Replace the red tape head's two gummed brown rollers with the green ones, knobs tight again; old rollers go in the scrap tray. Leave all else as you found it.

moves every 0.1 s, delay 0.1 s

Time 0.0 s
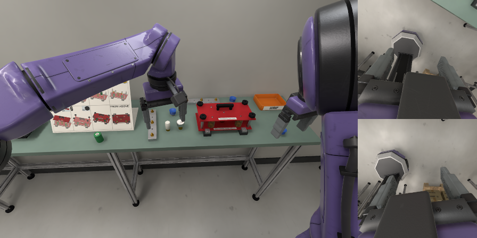C543 R589600339500600500596500529094e538514281 L490588338500600500596500529094e433539276 E483543

hold
B505500499
B517500497
B532500494
B544500491
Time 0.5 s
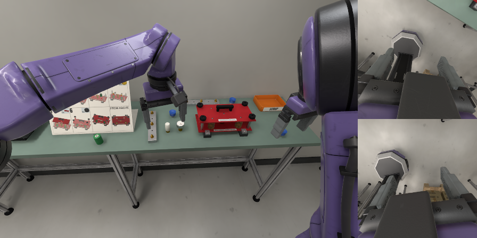C543 R589600340500600501596500529094e538514282 L490587339500600501596500529094e433539277 E483543

B552499489
B555499489
B552500491
B543500493
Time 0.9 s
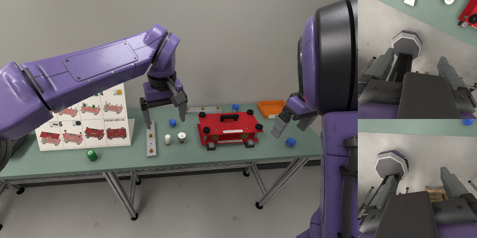C544 R589601339500600500596500529094e539513277 L490588338500600500596500529094e434539272 E483543

B529500493
B513500496
hold
hold
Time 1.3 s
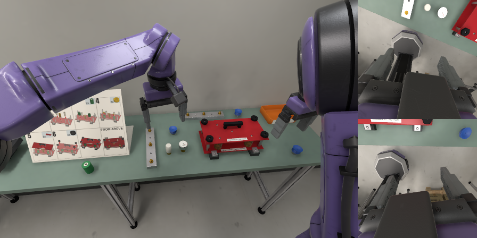C544 R590601339500600500596500529094e539513279 L490588338500600499596500529094e434539275 E483543

hold
hold
hold
hold
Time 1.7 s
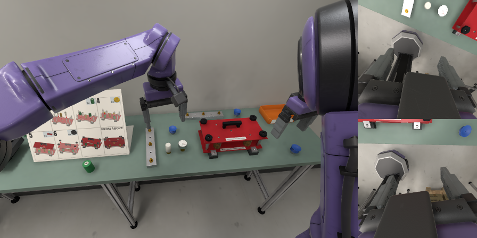C543 R589600339500600500596500529094e538514281 L490588338500600500596500529094e433539276 E483543

hold
hold
L494502498
L486507499500500500496
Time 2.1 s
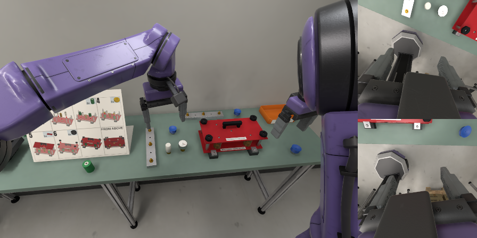C543 R589600339500600500596500529094e538514281 L490588338500600500596500529094e433539277 E483543

L472513498
L461517496501500500496
L451521494
L444524493501500500496
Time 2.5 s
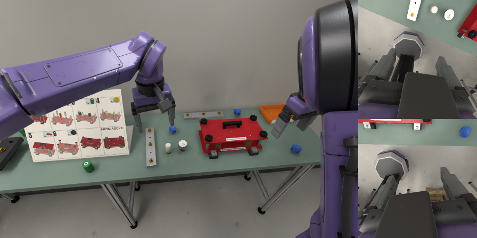C543 R589601339500600500596500529094e538514281 L480592337500600501596500529086e426539275 E483543

L441526493
L440527493500500501496
R500500500 L440527493501500501500
L440527492501500501497
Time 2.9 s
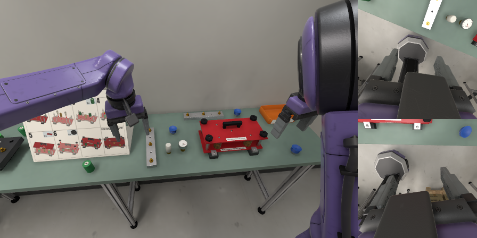C543 R589601339500600500596500529094e538514281 L461601335500600502596500529078e409542271 E483543

L440526492
L440526492500500501496
L440527493500500501500
L440527493501500501496
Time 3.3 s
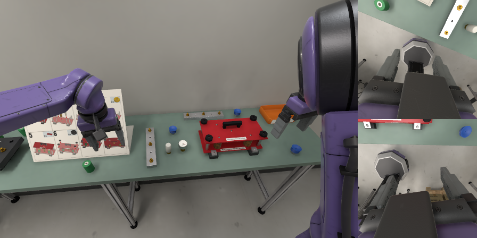C543 R589600339500600500596500529094e538514281 L441610333499600503596500529071e395546264 E483543

L440527493
L440527493501500500496
L441528495501500500500
L443531498501500501500
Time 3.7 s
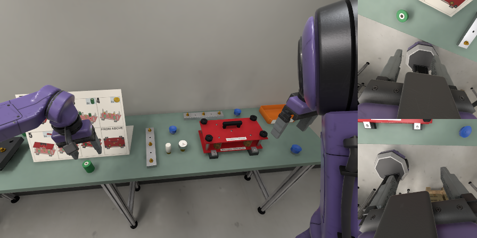C543 R589600339500600500596500529094e538514281 L421619331499600504596499529063e385551255 E483543

L453537509502500501500
L465542521503500502500
L479547528504500502500
L490546530504500502500
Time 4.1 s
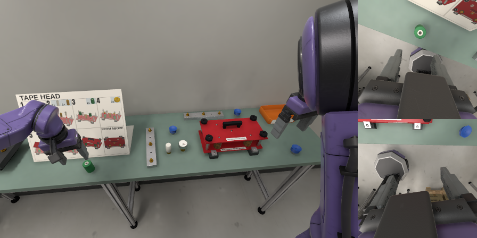C543 R589600339500600500596500529094e538514281 L406631334498600506596500529063e381557253 E483543

L496541522
L500532513
L501520505
L501509502
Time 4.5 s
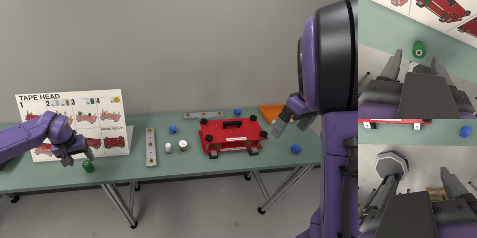C543 R589601339500600500596500529094e538514281 L404645341497600509596500529063e383564259 E483543

hold
hold
hold
L502507501
L503514502
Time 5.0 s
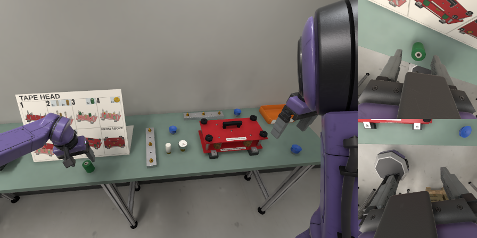C543 R589600339500600500596500529094e538514281 L404646342497600509596500529063e383565260 E483543

L503521502
L501523501
L501522500501500500500
L500518499
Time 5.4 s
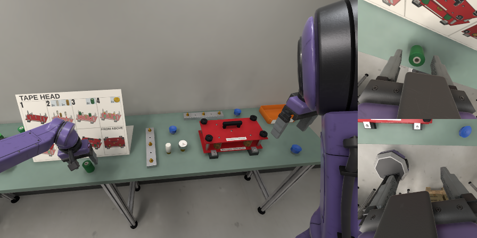C543 R589601339500600500596500529094e538514281 L404653342497600509596500529063e384568261 E483543

L500511500
hold
hold
L500500500
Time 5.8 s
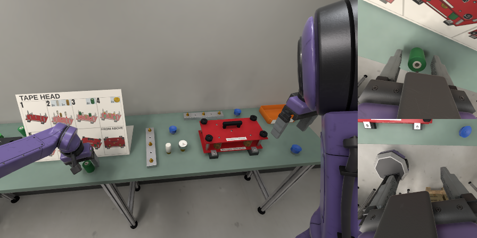C543 R589600339500600500596500529094e538514281 L405657342497599510596500529063e384570262 E483543

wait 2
L500500500500500500460
L500500500500500500460
L500500500500500500460
L500500500500500500467
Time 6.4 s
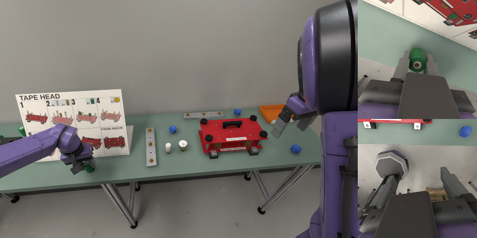C543 R589600339500600500596500529094e538514281 L405657342497599510596500529033e384570262 E483543

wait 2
L500494500
L500483500
L500469499
L500458498
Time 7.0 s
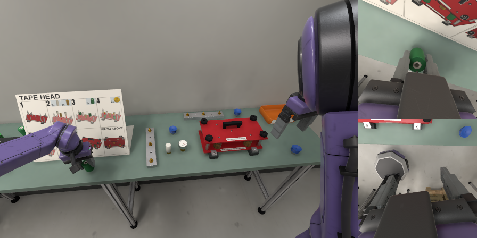C543 R589600339500600500596500529094e538514281 L404654342497599510596500529032e384569261 E483543

L501450495
L501445490
L502443482
L503443473
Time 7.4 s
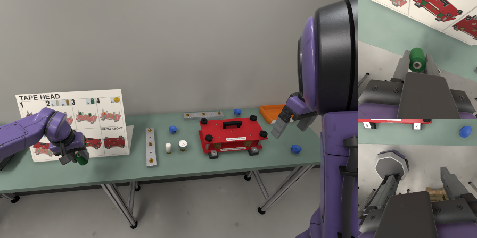C543 R589601339500600500596500529094e538514281 L405637340497599511596500529032e383562258 E483543

L508447464
L517454457
L527463452499499500500
L536473450499498500500
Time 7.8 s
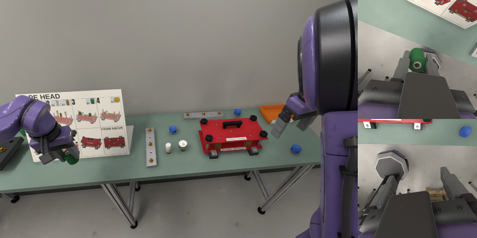C543 R589600339500600500596500529094e538514281 L408620328497599511596500529032e379553247 E483543

L542480450
L545485450499498500500e495495481
L543487452
L539488456499498500500
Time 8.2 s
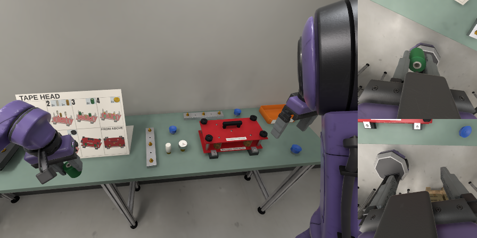C543 R589600339500600500596500529094e538514281 L421613312496599511595500531032e376549238 E483543

L531490465
L522494475
L513497486
hold
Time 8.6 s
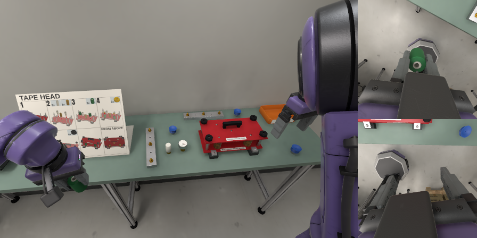C543 R589600339500600500596500529094e538514281 L431610301496599511595500533032e376548235 E483543

L502499498
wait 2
R500500499
R498502498499501501500
R493506496497503502500e504499501
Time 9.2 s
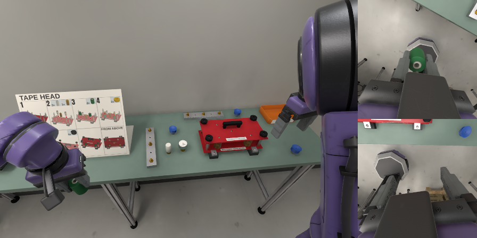C543 R589600339500600500596500529094e538514281 L432609300496599510595500532032e376548235 E483543

R488510493494506503500e508498501
R482514490490508504500e512497502
R477516486487510505500e516497502
R472518483484512505500e519497502
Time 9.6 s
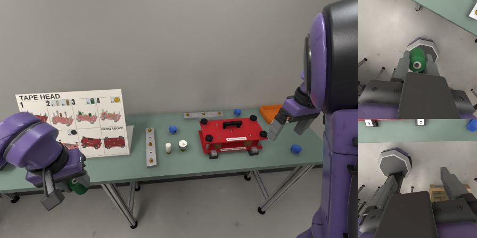C543 R585604337496600492597505522094e541513281 L432610300496599510595500532032e376548235 E483543

R468518479482513504500e523497502
R464517477480514503500e526497503
R461513476479513500500e530497503
R460510475478512497500e533498503
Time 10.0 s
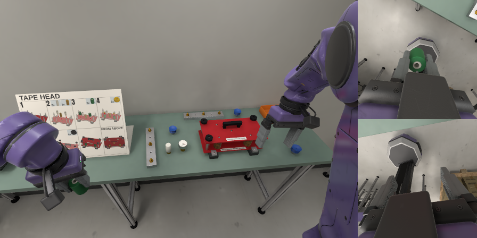C543 R576609331490597476599512507094e547512282 L432609300496599510595500532032e376548234 E483543

R460506476479509494500e537500504
R462501480481506491500e541503505
R463496486485502489500e546506506
R466490495492498487500e551510508
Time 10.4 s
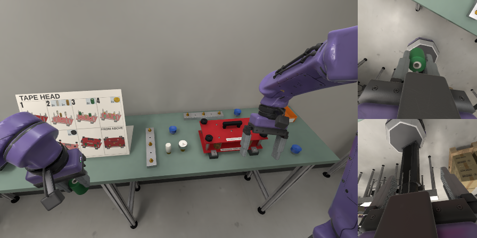C543 R562612323491588454600507493094e558512283 L432610300496599510595500533032e376548235 E483543

R468484506500496486500e555514508
R471477518509497487500e556519508
R474471528517499489500e555523507
R478464534523503492500e552526505
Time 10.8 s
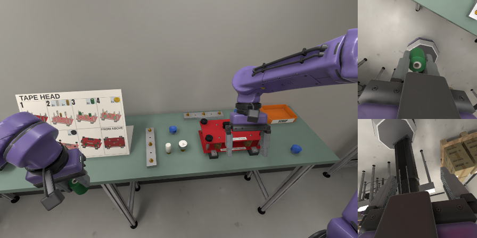C543 R551608324507587450599490497094e575516285 L432610300496599510595500533032e376548234 E483543

R483458538527508496500e549527502
R489454538529512499500e544527500
R494453536528515501500e538526499
R499454532526516503500e532524499
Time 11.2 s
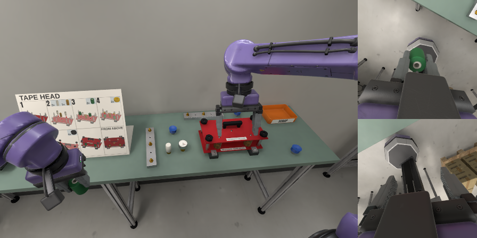C543 R545595336511596476598485487094e592524286 L432609300496599510595500532032e376548234 E483543

R503458528523516504500e526521498
R505465522518514505500e521517498 L500500500
R505474516513511504500e515513498
R504483509508507503500e509508499
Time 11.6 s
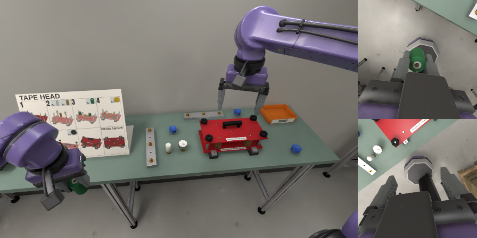C543 R545580346506600502594495467094e601531286 L432609300496599510595500533032e376548234 E483543

Re504504500
R500497501502501500500
hold
hold
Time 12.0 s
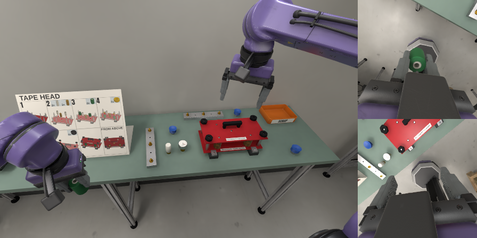C543 R546576348504600509592500461094e604534285 L432610300496599510595500533032e376548235 E483543

R500500500
hold
B501500502
B502500507
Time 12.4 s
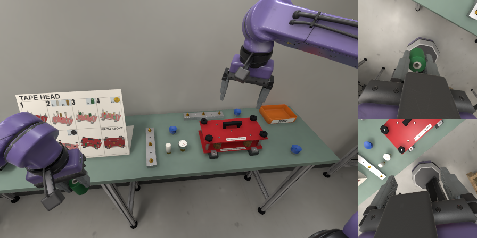C543 R546576348504599509592500461094e604534285 L432610300496599510595500532032e376548235 E483543

B503500515
B505500524
B507500531
R498500500 B508500537
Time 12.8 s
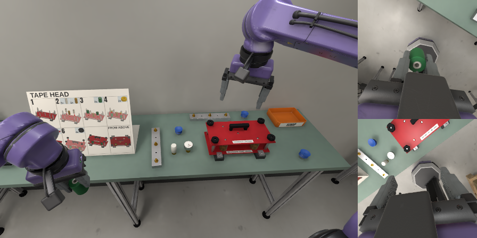C543 R546576348504599509592500461094e604534284 L432610300496599510595500533032e376548236 E483543

L499500500 B509500544
R499500500 L499500499 B511501551
B512501557
B513501561
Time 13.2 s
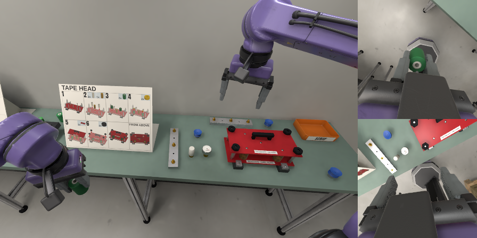C543 R546576348504600509592500461094e603534286 L432610300496599510595500533032e375548234 E483543

B515501566
R499500500 B516501571
B516501575
B517501578
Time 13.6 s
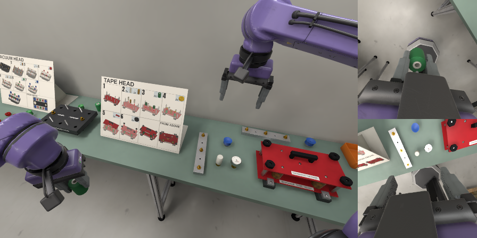C543 R546576348504600509592500461094e606533282 L432610300496599510595500533032e376548237 E483543

R499499499 L499500499500499500500 B518501580
L499500499 B518501582
B518502584
B518502585
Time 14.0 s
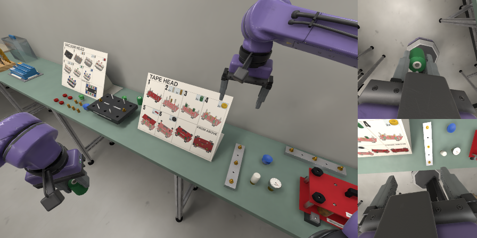C543 R546576348504600509592500461094e606533281 L432610300496599510594500533032e376548237 E483543

B518502583
B518502581
B518502580
B517502578
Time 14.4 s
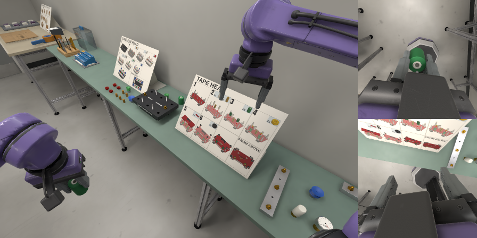C543 R546576348504600509592500461094e606533282 L432610299496599510594500533032e376548237 E483543

B517501575
B516501572
B515501569
B513501564
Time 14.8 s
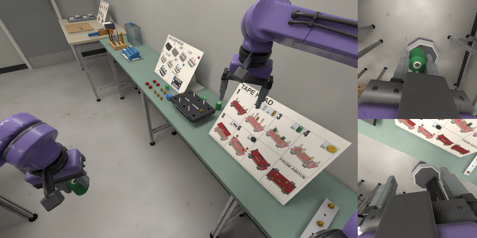C543 R546576348504600509592500461094e606533282 L432610299496599510594500533032e376548237 E483543

B512501558
L501499499 B511501552
B510501546
B509501539
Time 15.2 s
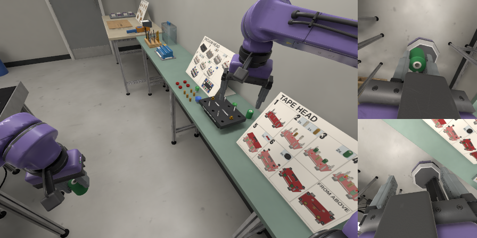C543 R546576348504600509592500461094e605533283 L432610300496599510594500533032e376548236 E483543

B507501532
R501500499 B505501525
R502499499 L501499500 B504501518
R503499498 L502499500500501500500 B502501511
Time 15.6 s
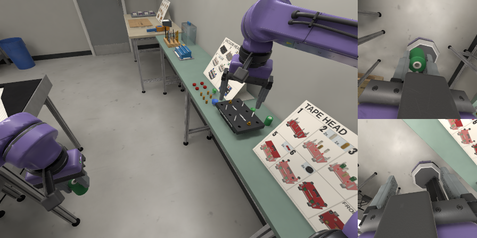C543 R546576348504600509592500461094e604533284 L432610299496599510594500533032e376548235 E483543

B501501504
B504501501
R501500500 B511501500
B517501499
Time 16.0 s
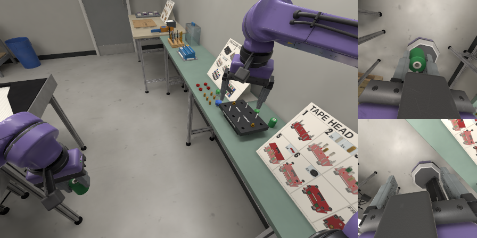C543 R546576348504599509592500461094e604534285 L432609300496599510595500532032e375548235 E483543

B523500496
B529500495
B535500495
B540500495
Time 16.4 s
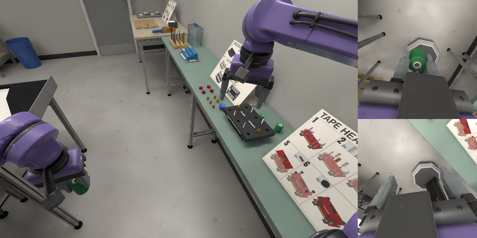C543 R546576348504599509592500461094e604534284 L432610300497599510595500532032e376548233 E483543

B545500495
B550500495
B555499495
B559499495
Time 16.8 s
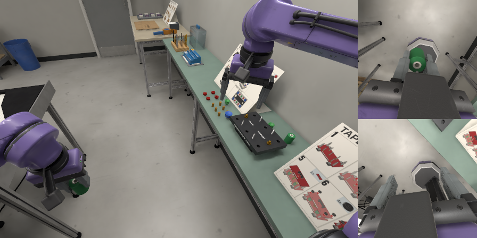C543 R546576348504599509592500461094e604534286 L432610300496599510595500532032e376548235 E483543

B563499497
B566499499
B568499499
B570499499
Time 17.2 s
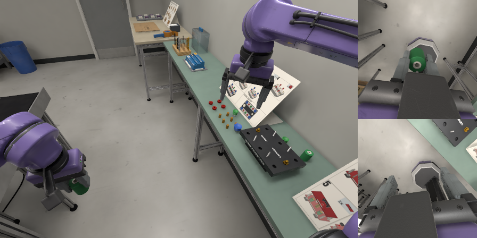C543 R546576348504599509592500461094e605534282 L432610300496599510595500532032e377548231 E483543

B572499500
B574499500
B574500501
B574500501
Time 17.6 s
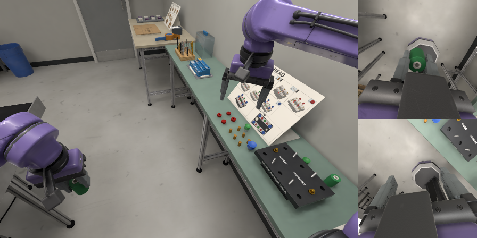C543 R546576348504599509592500461094e605534282 L432610300496599510595500532032e377548231 E483543

B573500500
B572500500
B571500500
B569500500
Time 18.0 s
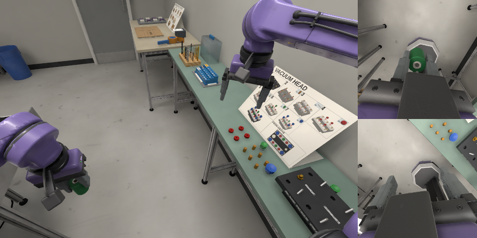C543 R546576348504600509592500461094e605534282 L432610300497599510595500532032e377548231 E483543

B566500500
B563500500
B559500500
B555500500
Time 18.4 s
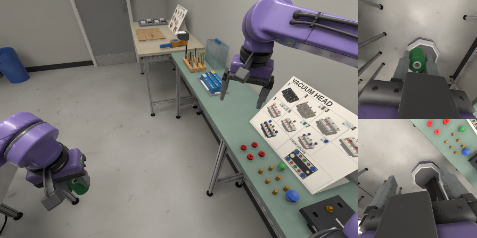C543 R546576348504600509592500461094e605534282 L432610300497599510595500532032e377548231 E483543

B551500500
B546500500
B541500500
B536500500
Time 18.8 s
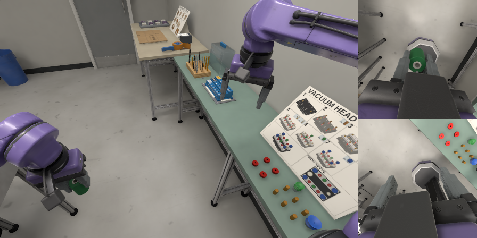C544 R546576348504600509592500461094e605533283 L432610300497599510595500532032e377548232 E483543

B530500500
B524500500
B517500500
B511500500
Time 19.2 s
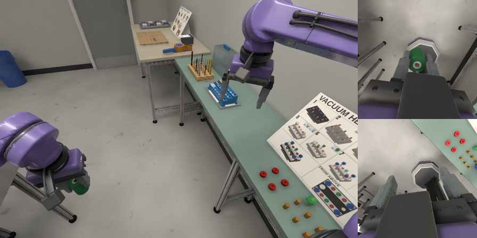C544 R546576348504600509592500461094e604533284 L432610300497599510595500532032e376548233 E483543

B505500500
B502500497
B502500490
B505499480
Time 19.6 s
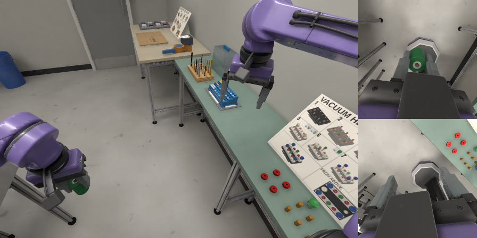C543 R546576348504599509592500461094e604534286 L432610300497599510595500532032e376548235 E483543

B508499470
B510499462
R502501501 L501500502 B511499454
B513499446
